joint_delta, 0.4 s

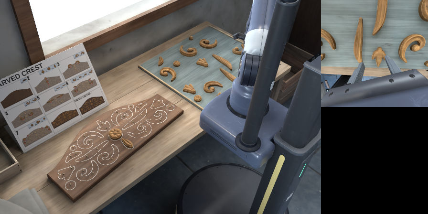R joints 54 49 104 0 27 -74, 284 -304 69, 0 1 -100, 34 -94 -1, 62. Torso joints 572. Base. Camera -441 917 1136, 53 -48 -70, -67 -74 0

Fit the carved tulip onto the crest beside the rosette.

R516519474494503521500 B500500500
